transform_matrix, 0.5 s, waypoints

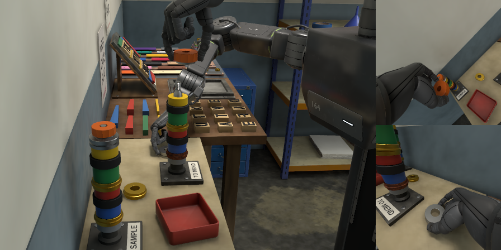R 470 -198 864, 0 59 -81, 100 0 0, 29, tips 12 12 105, 12 69 105, 5 38 53, -8 36 47, -18 35 43. L 549 119 1194, 0 0 -100, -93 36 0, 20, tips 13 -16 104, 13 -61 105, 5 -37 53, -8 -36 47, -18 -35 42. Base. Camera 782 724 1346, -34 -86 -39, -93 36 3
right matrix: 0.004 1.000 0.001 0.470 0.811 -0.003 0.585 -0.198 0.585 -0.002 -0.811 0.864; gripper: 0.029; thumb: 0.012 0.012 0.105; index: 0.012 0.069 0.105; middle: 0.005 0.038 0.053; ring: -0.008 0.036 0.047; little: -0.018 0.035 0.043
left matrix: -0.363 -0.932 0.002 0.549 -0.932 0.363 0.004 0.119 -0.004 -0.001 -1.000 1.194; gripper: 0.020; thumb: 0.013 -0.016 0.104; index: 0.013 -0.061 0.105; middle: 0.005 -0.037 0.053; ring: -0.008 -0.036 0.047; little: -0.018 -0.035 0.042
base: 0.000 0.000 0.000

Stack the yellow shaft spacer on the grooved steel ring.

right matrix: 0.003 1.000 0.001 0.476 0.811 -0.003 0.585 -0.173 0.585 -0.001 -0.811 0.956; gripper: 0.037; thumb: 0.012 0.006 0.105; index: 0.012 0.072 0.105; middle: 0.005 0.038 0.059; ring: -0.008 0.034 0.052; little: -0.018 0.033 0.047
left matrix: -0.363 -0.932 0.002 0.549 -0.932 0.363 0.005 0.119 -0.005 -0.001 -1.000 1.194; gripper: 0.005; thumb: 0.014 -0.038 0.098; index: 0.016 -0.039 0.098; ring: -0.008 -0.035 0.048
